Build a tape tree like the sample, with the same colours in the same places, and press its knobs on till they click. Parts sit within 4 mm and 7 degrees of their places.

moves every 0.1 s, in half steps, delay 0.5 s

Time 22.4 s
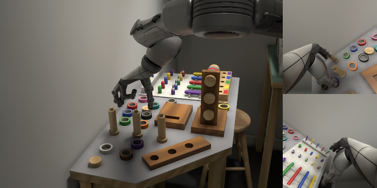C525 R556576585500600500405500531104t509490633i525612635m507613635r489613631e643554631 L495607467500600500595500470086t510499634i525397636m507397635r489457571e542519383

L501498498t500497500i500502500m500502500
L501500498t500501500i500501500m500501500
L501512498t500497500i500503500m500504500
L503524499502498501500t501494500i500507500m500507500
L502538501t502491500i500510500m500510500
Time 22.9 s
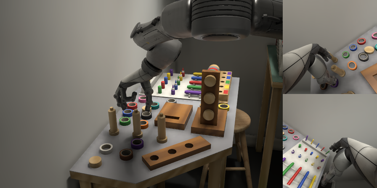C525 R556576585500600500405500531104t509490633i525612635m507613635r489613631e643554631 L495609467500600500595500469064t512489634i525407635m507410635r489457571e541520383

L502544501t502490500i500511500m500510500
L501544498t502490500i500511500m500510500e487520516
L501536498t501491500i500510500m500511500
L503522499t501491500i500510500m500510500
L503508499500500500500t501491500i500505500m500505500
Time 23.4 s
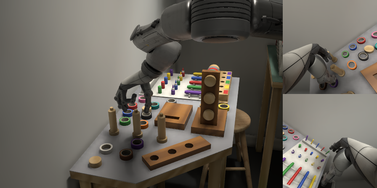C525 R556576585500600500405500531104t509490633i525612635m507613635r489613631e643554631 L495611467500600500595500469054t513484634i525413635m506415635r489457571e541522383

L501496498t500501500i500505500m500501500
L503490499t500498499i500502499m500503499
L507478505t500492497i499504498m500506497r500499497
L514466514t501489497m500505498r500500497
L534458538t501491497r500500497
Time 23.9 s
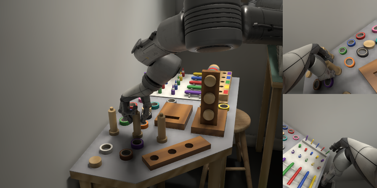C525 R556576585500600500405500531104t509490633i525612635m507613635r489613631e643554631 L495621467500600500595500470023t515470634i525430636m506432635r489457571e538526386

L556458564t500491498i500504499r500500497
L574464587t500491498i500505499m500505498r500500497
L583476597t500490498m500506498r500500497e473486591
L586488601t501488497i499506499r500499497
L584496600t501487497m500507498r500499497
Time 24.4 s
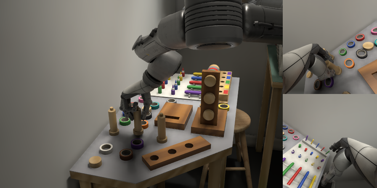C525 R556576585500600500405500531104t509490633i525612635m507613635r489613631e643554631 L496617469500600501595500470019t515469634i525432635m507434635r489456569e539524386

L581504597t501487496i499507498r500499497
L577506591t501487497m500508497
L559508566t501487497r500499498
L538510539t501487497
L517510516t501486496m499507497r500498499
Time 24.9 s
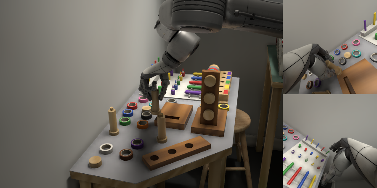C525 R556576585500600500405500531104t509490633i525612635m507613635r489613631e643554631 L514610490500600501595501470019t516468634i526433635m507434635r489456564e534520404

L507508503t501486496
Lt501486496
Lt501488497i499505499
Lt501491498i499504499m500505498
L501498498t501491498
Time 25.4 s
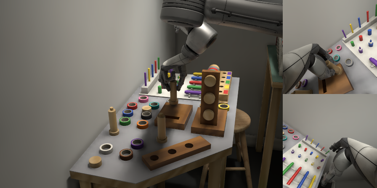C525 R556576585500600500405500531104t509490633i525612635m507613635r489613631e643554631 L529612510500600500595500470019t515468634i526433635m507434636r489455561e530523427

Lt501491498
Lt501491498
hold
hold
hold
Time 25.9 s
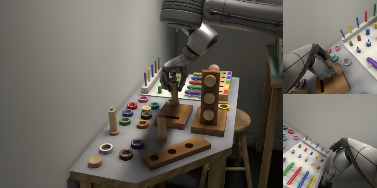C525 R556576585500600500405500531104t509490633i525612635m507613635r489613631e643554631 L531613511500600500595500469019t515468634i526433635m506434636r489453560e530524429

L502498496
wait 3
L502500496499500502500
L502502494t501493498i499503499m500504498
L502504494t501494498r500501501
Lt501495499i499502500m500503499
L501502498r500501502
Lt501495499m500502499r500501502
Li500502499r500501502
Lr500501502
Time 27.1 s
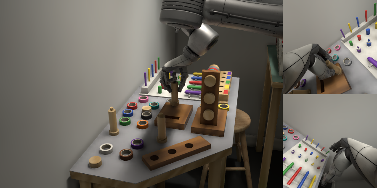C525 R556576585500600500405500531104t509490633i525612635m507613635r489613631e643554631 L531614511499600500595501469019t515469634i526433635m507434636r489453560e530524429

L501500498
hold
Lt501496499r500500501
hold
Lt500498500i500501500m500501500
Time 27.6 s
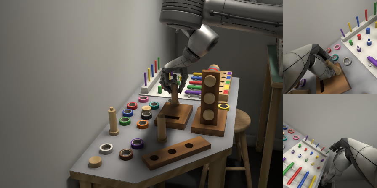C525 R556576585500600500405500531104t509490633i525612635m507613635r489613631e643554631 L531615511499600500595501470020t515469634i525432636m507433636r489455563e530525429

L502500496t500499500i500499500m500500501r500500499
Lt500501500m500499500
Li500499500
Lt500501500i500499500m500499499
Lt500501500i500499500m500498500
L503486499t499505500i500495500m500495500r500500501
L503464499t499508500i500491500m500490500r500501504
L502446496t498510500i500489500m500488500r500501505
L499440491t498511500i500489500m500488500r500501505e511456483
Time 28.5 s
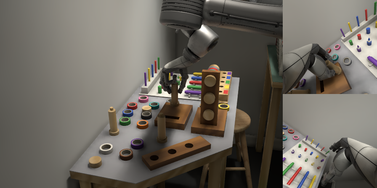C525 R556576585500600500405500531104t509490633i525612635m507613635r489613631e643554631 L531615510499600500595501469022t515470634i526431635m507432636r489455564e530525429

L495456476500502500500t498511500i500489500m500489500e510470472
L488482452t499506500r500500502e505488446
L477504419500504500500t500502500e506500414
L469510392500506500500r500500501e513502386
L465512375501506498500e524504365
L465512371501506498500e536504361
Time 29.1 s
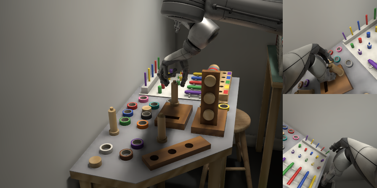C525 R556576585500600500405500531104t509490633i525612635m507613635r489613631e643554631 L531606510499600500595501469047t513482634i526418636m507418636r489457569e532519427

L464512372499506497500
L466510380498506499500
L471508397500504500500
L481506427500502500500
L488504456500502500500
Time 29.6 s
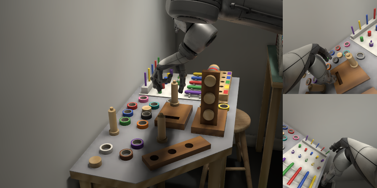C525 R556576585500600500405500531104t509490633i525612635m507613635r489613631e643554631 L524605489499600500594501466060t512487634i526411636m507411635r489457571e535517402

L494500478
hold
hold
L503500499
hold
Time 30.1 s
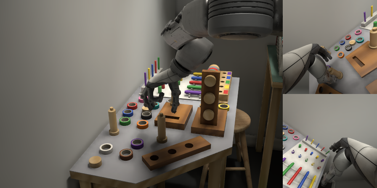C525 R556575585500600500405500531104t509490633i525612635m507613635r489613631e643554631 L516608461500600500592500461060t512487634i526411636m507411635r489457571e548518374

hold
hold
hold
L502498501
hold
L502498501
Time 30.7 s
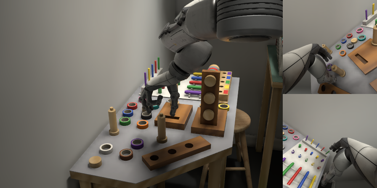C525 R556576585500600500405500531104t509490633i525612635m507613635r489613631e643554631 L515609458500600500592500461060t512487634i526411636m507411635r489457571e550518371

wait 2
L503514499t500498500i500502500m500502500
L503530499t501495500i500505500m500505500
L503542499t501492500i500508500m500509500e482518516
L503544499t502490500i500510500m500510500
L503542499t502489500i500511500m500511500
L503534499t502490500i500511500m500511500
L503518499t502490500i500511500m500511500
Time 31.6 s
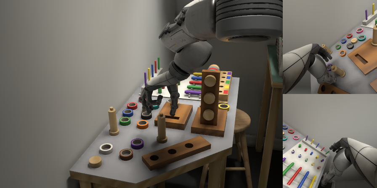C525 R556576585500600500405500531104t509490633i525612635m507613635r489613631e643554631 L516609459500600500592500461059t512487634i526411636m507411636r489457571e549519371

Lt501491500i500506500m500506500
L502494501t501497500i500505500m500505500
L502488501t500498499i499503499m500503499
L501476507t500493497i499505498m500505497r500500498
L505466519t501486495i499506497m500506496r500500497
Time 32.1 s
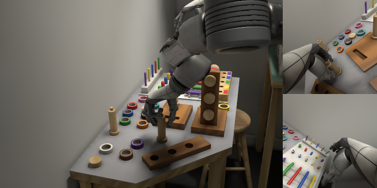C525 R556576585500600500405500531104t509490633i525612635m507613635r489613631e643554631 L516620459500600500592500461033t514474634i526425636m507425636r489457571e545524374

L512458550t501485495r500500497
L516458580498500499500t501486496i499506498m500506498r500500497
L523468607t501487497m499507498r500500497e453486602
L527482617t501487497i498507499r500500497e451494618
L529494614t501487497r500499497e457504619
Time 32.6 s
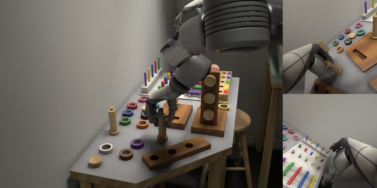C525 R556576585500600500405500531104t509490633i525612635m507613635r489613631e643554631 L516619459500600500592500461020t515469634i526433635m507433636r489457571e546523374

L527502602t501487496r500499497e466512607
L520510571502500501500t501487496r500499497e478516580
L512512540t501487496r500499497
L505510513t500487496
L502506501t500487496r500499499
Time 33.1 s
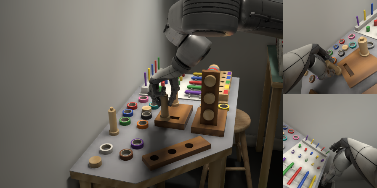C525 R556576585500600500405500531104t509490633i525612635m507613635r489613631e643554631 L519611478500600499592499461018t516468634i526433635m507433635r489457566e537520393

Lt500487496r500498499
L501500498t500487496
Lt500487496
Lt500487496
Lt500487496
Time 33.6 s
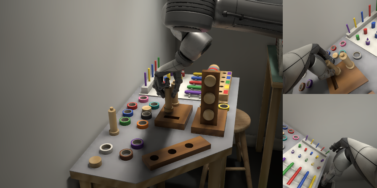C525 R556576585500600500405500531104t509490633i525612635m507613635r489613631e643554631 L524613497500600499592500461018t516468634i525433636m506433635r489455561e532523411

Lt500487496
Lt500487496
Lt499487496i499507497
L502498496t499487496
Lt499487497
Lt499487496i499507498
Lt499487496
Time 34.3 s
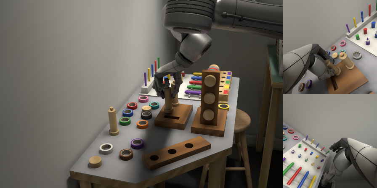C525 R556576585500600500405500531104t509490633i525612635m507613635r489613631e643554631 L524614498500600500592500461018t516468634i525433636m506433635r489453560e532523411

Lt499487496
Lt499487496
L502498496501500503500t499490498i499505499m501506498
L502500496502500505500t498492498m501505498
L502500496502500505500t498493498i499504499m500504498
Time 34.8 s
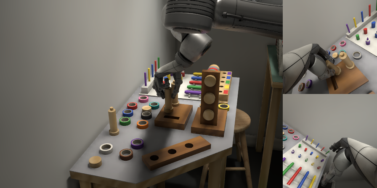C525 R556576585500600500405500531104t509490633i525612635m507613635r489613631e643554631 L524614497500600500592500461018t516468634i526434635m506433635r489453560e532523411

L502502496t498493498i499503499
L502502496t498494499m500503499r500501501
L501502498t498494499
Lt498494498i500502499r500501501
L501500498t498494498r500500501
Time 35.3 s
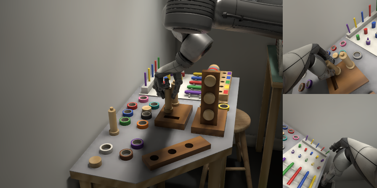C525 R556576585500600500405500531104t509490633i525612635m507613635r489613631e643554631 L524614497498600500592502461019t515468634i526434635m507433635r489453560e532523411

Lt498494498r500500501
Lt498494499m500503499r500500501
Lt498494499r500501501
Lt499497500i500501500m500501500
L503500497t500500499i500500501m500501500r500500499
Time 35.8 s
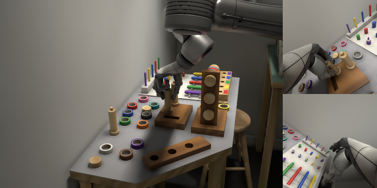C525 R556576585500600500405500531104t509490633i525612635m507613635r489613631e643554631 L523615497497600501592503461020t515469634i526434635m507433635r489454561e531524411

Lt500501500i500499500m500499500r500499499
hold
L501500498t500501500i500499499m500499500
Lt500501500i500498500m500498500
L501488498t499504500i500495500m500495500r500500501
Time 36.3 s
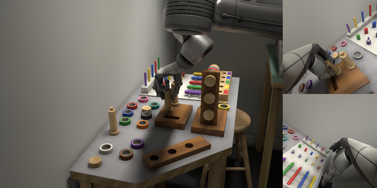C525 R556576585500600500405500531104t509490633i525612635m507613635r489613631e643554631 L523615497497600501592503461020t515469634i526433635m507433636r489455562e531524411

L502468496t499508500i500490500m500490499r500502505
L502450496t498510500i500488500m500488500r500501506
L502440496t498511500i499488500m500488500r500501506
L489450491500492500500t498511500i499489500m500489500r500501505
L469472481500480500500t499506500
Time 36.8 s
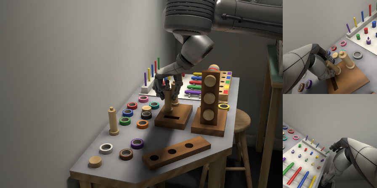C525 R556576585500600500405500531104t509490633i525612635m507613635r489613631e643554631 L523615497497600501592503461024t515471634i526431635m507431636r489454561e531524411

L444492468501466498500
L422502459501454498500r500500501
L407504453499444497500
L401504450499438497500
L401502450500438500500
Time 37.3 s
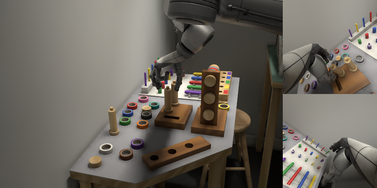C525 R556576585500600500405500531104t509490633i525612635m507613635r489613631e643554631 L523604496497600501593503463054t513485634i525415635m507414635r489456569e534517408

L401502452500438500500
L403506453500440500500e490518530
L405514452500442500500
L422518459499452502500
L447516471499466502500
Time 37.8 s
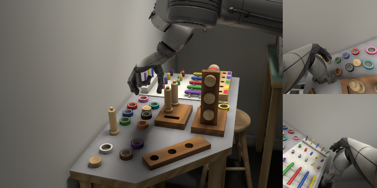C525 R556576585500600500405500531104t509490633i525612635m507613635r489613631e643554631 L503604486500600500600500504060t512488634i525411635m507411635r489456571e533519407

L470512483499480502500
L486506492499490502500
hold
L501498498
hold
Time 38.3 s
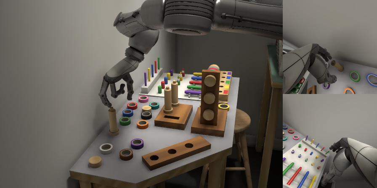C525 R556576585500600500405500531104t509490633i525612635m507613635r489613631e643554631 L478607475501600501585499552060t512488634i525411635m507411635r489456571e531525412

hold
L501514498t501496500i500504500m500504500
L501530498t501493500i500507500m500507500
L501542498t502490500i500510500m500510500
L501546498t502490500i500510500m500510500
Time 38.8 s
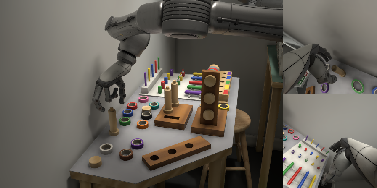C525 R556576585500600500405500531104t509490633i525612635m507613635r489613631e643554631 L474608473500600500580500560060t512488634i525411635m507411635r489456571e530527415

L503542499501500503500t502490500i500511500m500510500
L503534499t502491500i500511500m500511500
L503518499t502490500i500510500m500511500
L501504498t501492500i500504500m500505500
L501494498t500501500i500500499m500501500
L503490499t500496498i500502499m499503498r500500499
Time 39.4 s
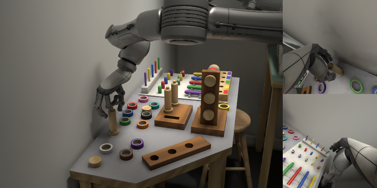C525 R556576585500600500405500531104t509490633i525612635m507613635r489613631e643554631 L474615473500600500580500560043t514479634i525420635m507420635r489456571e529531416

L511480500t501491496i499505498m499506497r500500497
L525472502500502500500t501486496i499506499m499506497
L558470511500504500500t501488497m500506498r500500497
L592474519500506500500t500488497i499507498r500500497
L615474526500506500500t500489497r500500497
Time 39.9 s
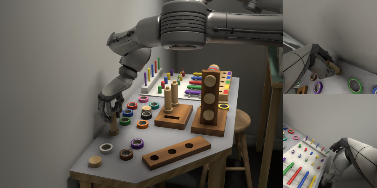C525 R556576585500600500405500531104t509490633i525612635m507613635r489613631e643554631 L474621473499600500580500560021t515469635i526432635m507432636r489456571e529534417

L625474528501506498500t500488497r500500497
L627480529499508497500t500488497r500499497
L617490525499506497500t500488497r500499497
L587504519499504497500t500488497r500499497
L554510511t500488497
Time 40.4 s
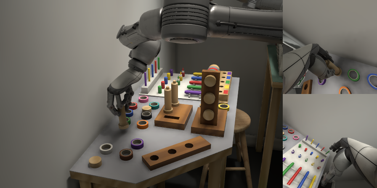C525 R556576585500600500405500531104t509490633i525612635m507613635r489613631e643554631 L485615476499600500581501558019t516467633i525433635m507433635r489456567e530529415

L524512504499502497500t500488497r500499498
L509508499t500488497
Lt500488497r500499499
Lt500488497
Lt500488497
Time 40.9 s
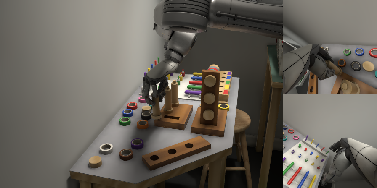C525 R556576585500600500405500531104t509490633i525612635m507613635r489613631e643554631 L513612483499600501584501554019t516468634i525433635m507433635r489455562e530524419

Lt500488497
Lt500488497
Lt500488497
Lt499489497i499505499
L501500498501500503500t499491497i499504499m500504498
L498502499500500504500t499493498
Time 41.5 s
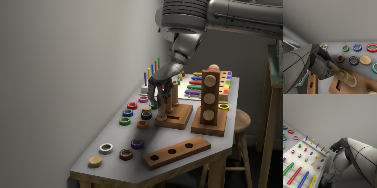C525 R556576585500600500405500531104t509490633i525612635m507613635r489613631e643554631 L516614483500600500585500553019t516468634i525433635m507433635r489454560e530525420

Lt499494499i500504499m500503499
L501502498t499494499i500503499
L501502498t499495498m500502499r500500501
L501502498t499495498
Lt499495499i499502500r500500502
Lt499495500
Lt499495500m500502500r500501501
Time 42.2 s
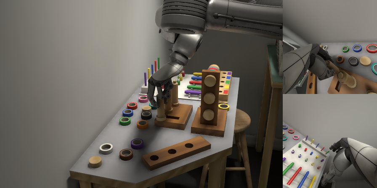C525 R556576585500600500405500531104t509490633i525612635m507613635r489613631e643554631 L516614484498600500585502553019t515469634i525433635m507433635r489454560e530526421

Lt499495499r500501501
Lt499496499m500501500
L502502496t500499500i500501500r500499500
Lt500501500i500499500m500500499
Lm500499500
L501500498t500501500i500499500m500499500
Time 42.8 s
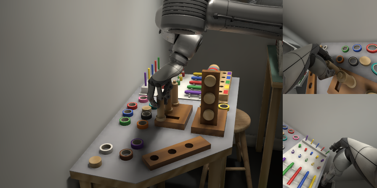C525 R556576585500600500405500531104t509490633i525612635m507613635r489613631e643554631 L516615484498600500585502553020t515469634i525433635m507433635r489454562e530526421

Lt500501500i500499500m500498500
L501494498t500503500i500497500m500497500
L501476498t499506500i500492500m500493500r500501502
L502458496t499508500i500489500m500490500r500502505
L503444497t498510500i500488500m500489500r500501505
L504446495500498500500t498510500i500489500m500489500r500501505
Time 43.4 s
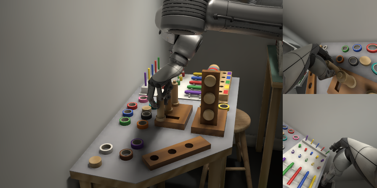C525 R556576585500600500405500531104t509490633i525612635m507613635r489613631e643554631 L516615484498600500585502553023t515470634i525432636m507432635r489454562e530526421

L504468486500490500500t498511499i500490499m500489500r500501504
L504496476500480500500t498510499i500490500m500490500r500501503
L503518460500466500500t499506500
L507530447501452498500i500497500
L509534437501444498500e495528485
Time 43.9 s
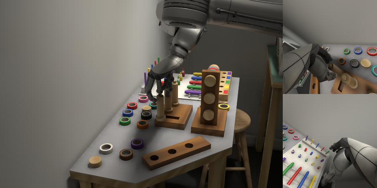C525 R556576585500600500405500531104t509490633i525612635m507613635r489613631e643554631 L516606484498600500585502553046t513481635i525418636m507419635r489455567e531522420

L509532430501438498500
L510532428501438498500e499516476
L511534427501438498500e500514478
L510534428498436499500e500520470
L510534428501436498500e501534461
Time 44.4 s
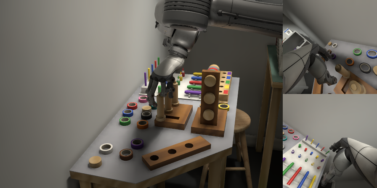C525 R556576585500600500405500531104t509490633i525612635m507613635r489613631e643554631 L517608475498600500567501575069t512492634i525407635m507407635r489456571e531523417

L508534428501438498500e504536450
L508534428501438498500e507534447
L509534430500438500500e509534447
L512532436500444500500e511530448
L509522452500458500500e510518461
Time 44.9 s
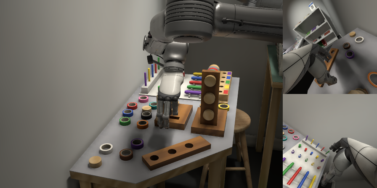C525 R556576585500600500405500531104t509490633i525612635m507613635r489613631e643554631 L519617457499600500516500599069t512492634i525407635m507407635r489456571e531527409

L506514470501474498500
L502506484500486500500
hold
L502500496500498500500
hold
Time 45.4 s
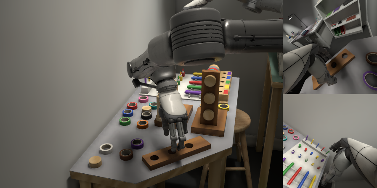C525 R556575585500600500405500531104t509490633i525612635m507613635r489613631e643554631 L522626440500600500463500593069t512492634i525407635m507407635r489456571e533535395

hold
hold
L503512499t500498500i500504500m500503500
L503524499498500499500t501494500i500507500m500507500
L503530499t501491500i500510500m500510500
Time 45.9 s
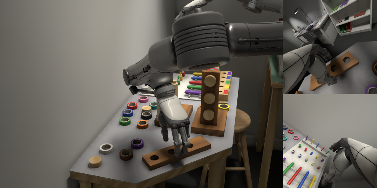C525 R556576585500600500405500531104t509490633i525612635m507613635r489613631e643554631 L522628437500600500455499589069t512492634i525407635m507407635r489456571e534537392

L500526500t502490500i500511500m500511500
L503516499t502490500i500511500m500511500
L503506499t500492499i500503500m500503499
Lt502471494i499511498m499511496r500500498
Lt505452485i498520495m499519493r500500497
L501496498t506449481i497524493m499523491r500500497
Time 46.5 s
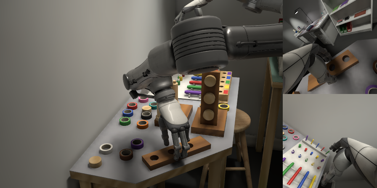C525 R556576585500600500405500531104t509490633i525612635m507613635r489613631e643554631 L522632437500600499455501589056t512487634i525414635m507414635r489456571e534540393

L500490500t506448480i497528492m499527490r500500497
L499474508502496501500t506449480m499528490r500500497
L497456523502490501500t506449480r500500497
L490438550500478500500t506449480r500499497
L483424577500468500500t506449480r500499497
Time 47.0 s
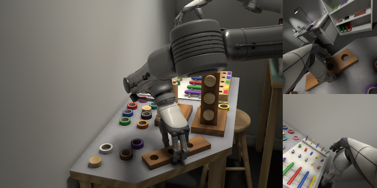C525 R556576585500600500405500531104t509490633i525612635m507613635r489613631e643554631 L522634437500600499455501589050t513484634i526417636m507417635r489456570e533541393

L487416594500464500500t506449480r500499497
L496412598500464500500t506449480
L507412598500468500500t506449480r500499498e490460576
L515416599502472501500t506449480e495448580
L519432605502474501500t506449480r500499499
